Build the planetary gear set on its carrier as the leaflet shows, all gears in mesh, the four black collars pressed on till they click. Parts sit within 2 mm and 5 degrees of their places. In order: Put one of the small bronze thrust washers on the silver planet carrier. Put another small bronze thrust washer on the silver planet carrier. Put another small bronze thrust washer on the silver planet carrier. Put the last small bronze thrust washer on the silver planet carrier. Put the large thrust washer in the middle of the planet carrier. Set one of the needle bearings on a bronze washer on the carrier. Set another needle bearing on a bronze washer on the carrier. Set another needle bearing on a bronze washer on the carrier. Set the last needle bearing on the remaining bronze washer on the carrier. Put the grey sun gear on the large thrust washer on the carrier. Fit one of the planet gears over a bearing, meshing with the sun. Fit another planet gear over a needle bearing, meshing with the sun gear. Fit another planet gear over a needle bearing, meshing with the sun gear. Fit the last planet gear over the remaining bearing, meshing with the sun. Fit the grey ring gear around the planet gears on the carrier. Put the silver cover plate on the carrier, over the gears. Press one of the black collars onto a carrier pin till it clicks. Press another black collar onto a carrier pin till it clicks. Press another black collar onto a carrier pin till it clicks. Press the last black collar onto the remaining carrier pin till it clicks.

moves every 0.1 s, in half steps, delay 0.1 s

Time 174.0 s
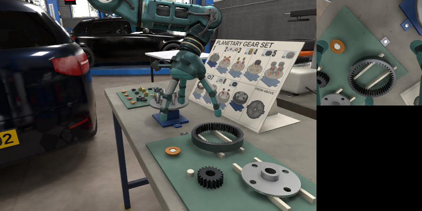C519 R514554397500600500582500558148t500416653i573542653m427542653e465477402

hold
B504500498
B516500494
B531500489
B545499484
B554499480
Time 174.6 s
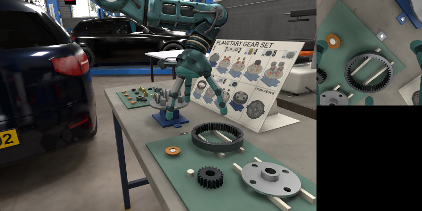C519 R520553399501600500583499556148t500416653i573542653m427542653e471477405

B559499479
B557499480
R497498497 B551499481
R493496495 B540499485
B527500490
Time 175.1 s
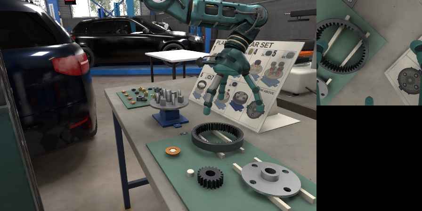C519 R547554405500600500587500549148t500416653i573542653m427542653e497477413

B512500497
hold
hold
hold
hold
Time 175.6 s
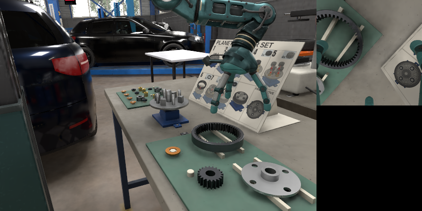C519 R550553405500600500587500548148t500416653i573542653m427542653e503477415

hold
hold
hold
hold
hold
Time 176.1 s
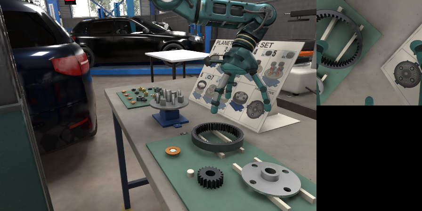C519 R551554405500600500587500548148t500416653i573542653m427542653e503477415

hold
R506500489500504496500t500505500i495497500m505497500
R512500474499512491500t500511500i491495500m509495500
R518498458499520485500t500511500i490494500m510494500
R523494445500526478500t500509500i491495500m509495500
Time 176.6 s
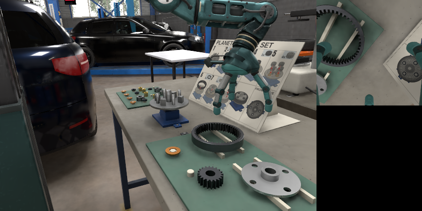C519 R552554402504600499590496543135t500424653i566538653m434538653e502478414

R523492440501528475500t500506500i491495500m509495500
R522490442501528475500t500505500i491495500m509495500
R521488450501530475500t500506500i491495500m509495500
R520484458501530475500t500507500i491495500m509495500
R520484465501530475500t500508500i490494500m510495500
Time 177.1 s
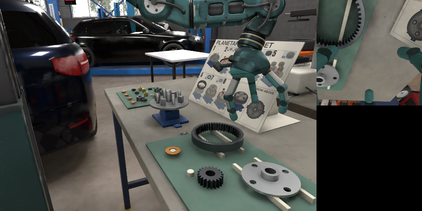C519 R559551387526596496595475518108t500435653i552530653m448530653e497484405

R518482470501530475500t500508500i490494500m510494500
R517480478503530475500t500508500i490494500m510494500
R513480488506530479500t500508500i490494500m510494500
R514480497508532479500t500508500i490494500m510494500
R512482507510532480500t500508500i489494500m511494500
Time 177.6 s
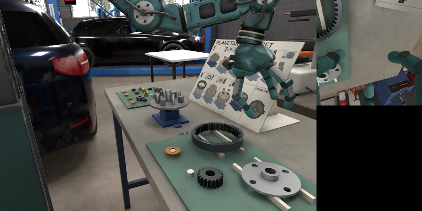C519 R564545381544589489589455491077t500447653i538522653m462522653e491490402

R511480517513530482500t500511500i489494500m511494500
R508482524517530483500t500512500i489494500m511494500
R506482534519530484500t500513500i495497500m505497500
R505484544522528487500t500513499i496497499m505497499
R500484556522528491500t500507499m502499499
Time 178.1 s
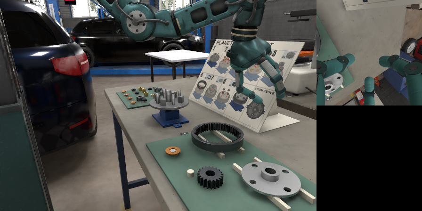C519 R567540387554583487574446460045t500464653i524514653m475514653e486495403

R496486567526528495500t500507497i487493495m513493495
R491488582529526498500t500502500i499499500m501500500
R486490593532522501500t500503501
R480492599530518505500
R474496603527514508500t500503499i496498498m504498498
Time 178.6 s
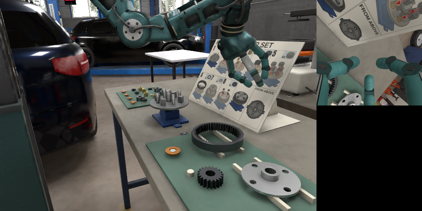C519 R564537408553584495559458431033t500472652i521512652m479512652e482499408

R467500605524508511500t500501500i501501500m499501500
R463504604520504514500
R459506604516502515500t500500501
R455508603513498516500i502501501
R452510599510494514500
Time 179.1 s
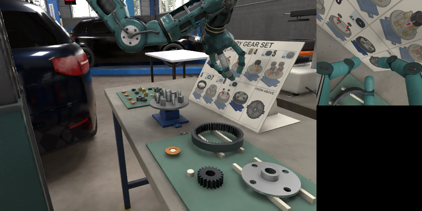C519 R554538436543590507558478422034t500474652i522513652m478513652e478502417

R447512595507492515500
R443514594505490515500
R440514591503488516500
R435518589501488515500
R430518585499486515500
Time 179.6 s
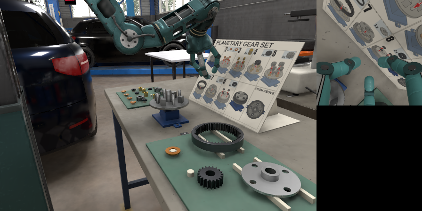C519 R539541462529595514567490426035t500474653i522513652m478513652e473505426

R427520581498484512500
R424520578497484514500
R419520572495484513500
R415520568495482513500
R410522562493482512500
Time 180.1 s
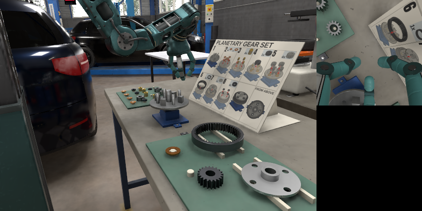C519 R518547483516598513578496437035t500474653i522513652m478513652e466507434

R408522557491482512500
R406520552492482510500
R401518546492482510500
R396518538489484511500
R396516532488486508500
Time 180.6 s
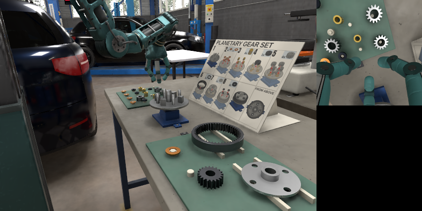C519 R492552497505600506587499451035t500474653i522513652m478513652e458509440

R403514525491488507500
R412512523493492506500
R412508525497500503500
R414504525499506502500
R444502518
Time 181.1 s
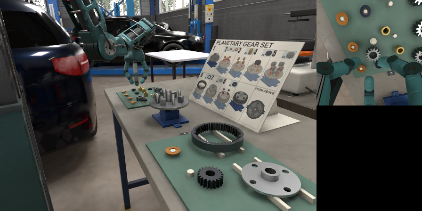C519 R466555503501600499590499456035t500474653i522513652m478513652e448511442

hold
R500500500
hold
hold
hold
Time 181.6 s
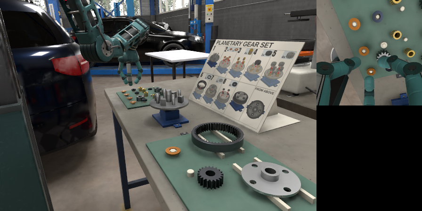C519 R462556505500600500589500455035t500474653i522513652m478513652e445512441

R484498503500504500500
R473498505500506500500
R478498502
hold
hold
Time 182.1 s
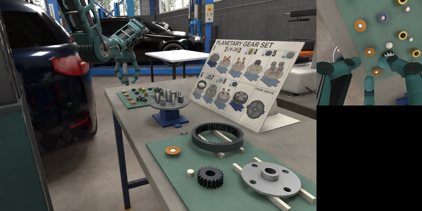C519 R458555505500600500588500453035t500474653i522513652m478513652e443512440

hold
R502518501
R502536501
R502548501
R502552501
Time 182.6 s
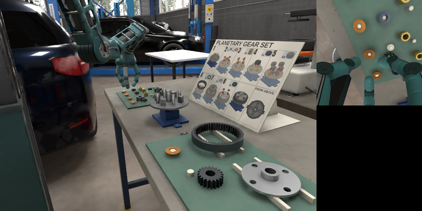C519 R458560505500600500588500452035t500474653i522513652m478513652e443513440

R502554501
R502552501
R500542500
R500532500
R500518500
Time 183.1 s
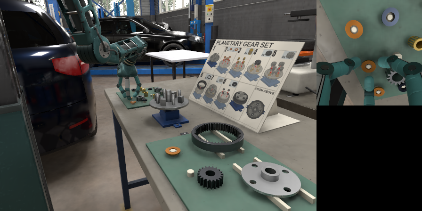C519 R458573506500600500588500452035t500474653i522513652m478513652e443513439

hold
hold
Rt500503500i498499500m501499500
Rt500505500i496498500m503498500
Rt500505500
Rt500505500i496498500m503498500
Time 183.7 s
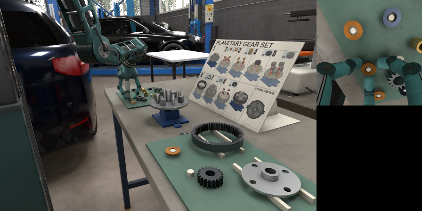C519 R458574506500600500588500453029t500478652i520512652m479512652e443513439

Rt500505500i496498500m503498500
Rt500505500i496498500m503498500
Rt500501500i496498500m501499500
Rt500503498i496498498m503498498
Rt500507496i492495495m509495495
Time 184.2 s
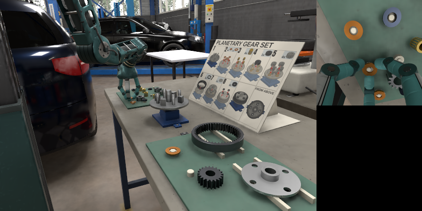C519 R458574506500600500588500453023t500482653i517510653m481511653e443513439

Rt500511495i487493493m514492493
R500498500t500509496i490494495m511494495
R501484498t500507497i492496496m509495496
R501466496500504500500
R508444490500514500500
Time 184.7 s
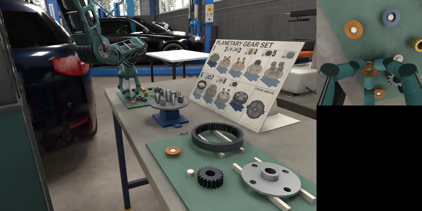C519 R458572505500600500588500452020t500483652i515509652m482510652e442513439

R516428480500524500500
R523430468500532500500
R530440460500536500500t500508497i490495495m511493495
R535450453500536500500t500509496i489494494m513492494
R538458450498536499500t500510496i488494494
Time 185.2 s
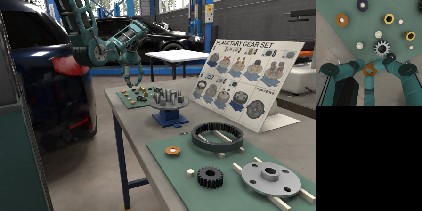C519 R464555498500600501573501431020t500483652i515509652m482510652e441514434

R541466447498536499500
R544470446498536499500m513492493
R545476444500536500500
R545480442500536500500
R546484440498536499500
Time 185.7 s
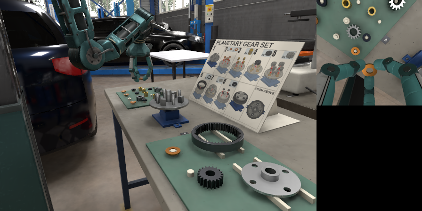C519 R475547484500600501546501411020t500483652i515509651m482510652e440516427

R546486440498534499500
R546490440498536499500
R546494440498536499500
R546498440498536499500
R546502440498534499500
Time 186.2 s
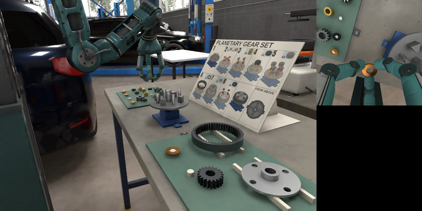C519 R488544468500600500514500401020t500483652i515509651m482510652e439516422

R548508439498532499500
R545514442498528499500i488495494m513492493
R533518459501518498500i488495494m513492493
R519518477i488495494m513492493
R508512490498502499500i488495494m513492493
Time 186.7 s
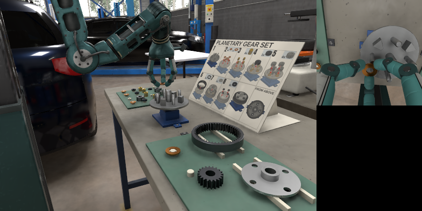C519 R499547454500600501491501400020t500483652i515509651m482510652e439516420

Ri488495494m513492493
Ri488495494m513492493
Ri488495494m513492493
Ri488495494m513492493
R502508501i488495494m513492493
R504514501i488495494m513492493
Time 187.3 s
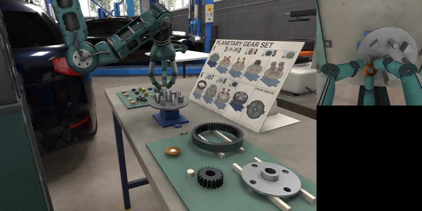C519 R499548453500600500490500400020t500483652i515509651m482510652e439516419

R501518503i488495494m513491493
R499516502i488495495
R500514500i488496495m513491493
R500510500i488496495m513491493
Ri488495494
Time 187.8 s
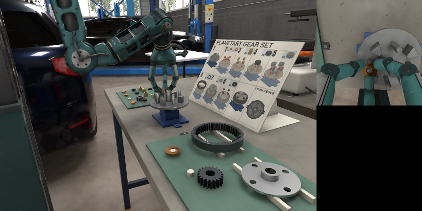C519 R500552454500600500490500400020t500483652i515509652m482510652e438516419

Ri488496494m513491493
Ri488496494m513491493
Ri488496494m513491493
Rt500507497i491497496m510493495
Rt500502499i497499499m504498499
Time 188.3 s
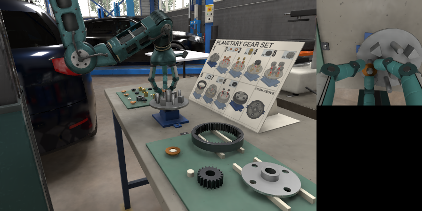C519 R500553454500600500490500400020t500483652i515509651m482510652e438516419

Rt500499500i501500500m499500500
Rt500499500m499501500
Rt500498500i501501500m499501500
Rt500498500i502501500m498501500
Rt500494500i505503500m496502500
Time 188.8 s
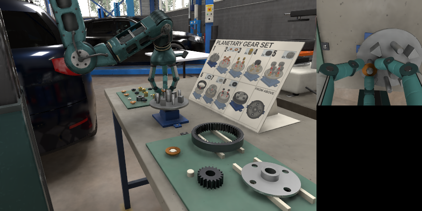C519 R500553454500600500490500400025t500481652i517510652m480511652e438516419

Rt500494500
Rm498501500
Rm501500500
R500498500
R497482503m501500500
R489464511500498500500
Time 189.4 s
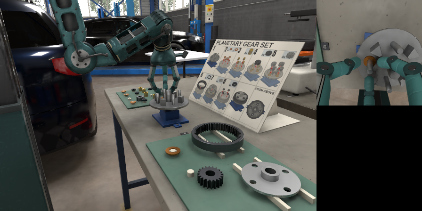C519 R500553454500600500490500400034t500475652i522513652m478513652e438516419

R467454532
R445454554500496500500
R429470569
R422488577500496500500
R422508577502496501500
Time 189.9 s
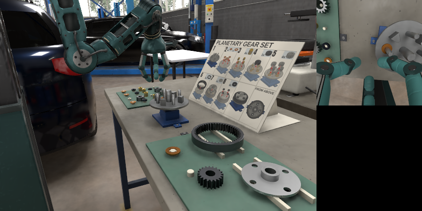C519 R489543464501600500493500400034t500475652i522513652m478513652e436516420

R424524576502496501500
R428540571501496503500
R433554565501496503500
R448570553502496501500
R462578539502496501500
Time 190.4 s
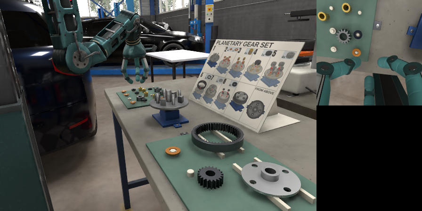C519 R469550483500600499496499400034t500475652i522513652m478513652e431517418

R479566522
R491546507
R500524500
hold
hold
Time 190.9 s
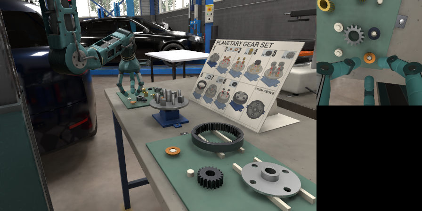C519 R464564489500600500498500400034t500475652i522513652m478513652e430517416

hold
R500512500
R501524498
R501534498
R500538500
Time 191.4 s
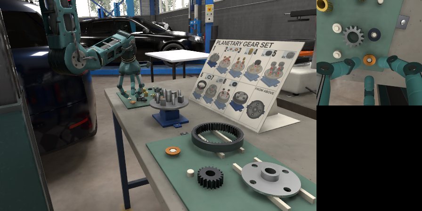C519 R464567489500600500498500400034t500475652i522513652m478513652e429517416

R500534500
R500526500
R500514500
hold
hold
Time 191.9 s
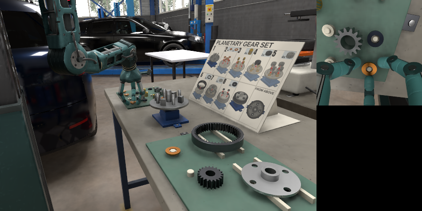C519 R464575489500600500498500400034t500475652i522513652m478513652e429517415

Rt500505500i497498500m504498500
hold
R500502500t500505500m504498500
Rt500505500i497498500m504498500
Rt500504500i497498500m504498500
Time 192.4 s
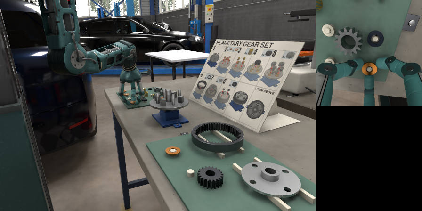C519 R464575489500600500498500400026t500480652i519511652m482511652e429517415

Rt500502500m504498500
Rt500502499i497499499m503498499
Rt500507497i492496496m508495496
Rt500511495i487493493m513493493
Rt500511495
R501492498
